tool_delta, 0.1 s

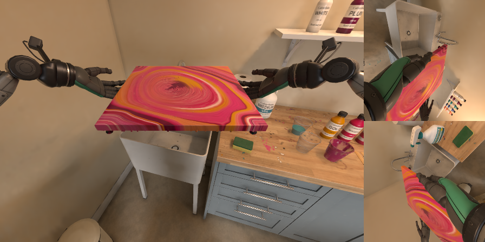R 190 171 476, -84 -14 52, 11 90 43, 15, tips 69 88 87, 30 114 118, 5 122 124, -19 114 119, -42 97 103. L -191 171 478, 86 -13 49, 11 -89 -44, 16, tips 69 -87 87, 30 -114 118, 6 -122 124, -19 -115 119, -42 -98 103. Base. Head 0 38. Camera 666, 0 61 79, 100 0 0

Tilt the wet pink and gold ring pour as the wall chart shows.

R502503502500500500499t500500500i500499500m501498501r500500500l501499501 L503497501500500500499t500500500i500500500m501503501r500500500l500501501 B502501499
